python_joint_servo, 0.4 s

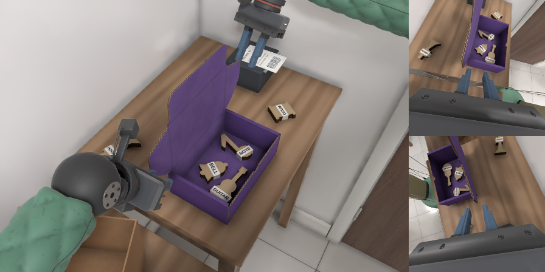R joints 28 45 -30 93 81 -90 -74, 747 -343 177, -9 50 -86, 99 16 -1, 26. L joints 42 45 -72 118 58 -49 -7, 617 16 167, 18 -63 -76, -96 -29 1, 26. Torso joints 899. Base. Camera 264 225 764, 48 -44 -76, -66 -75 1
right.servo_j([0.497, 0.790, -0.521, 1.623, 1.418, -1.567, -1.292])
right.gripper.move(0.026)
left.servo_j([0.740, 0.781, -1.254, 2.056, 1.019, -0.853, -0.123])
left.gripper.move(0.026)
torso.move(0.899)
base.move(0.000, 0.000, 0.000)

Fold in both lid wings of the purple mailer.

left.servo_j([0.732, 0.799, -1.224, 2.022, 1.045, -0.786, -0.148])
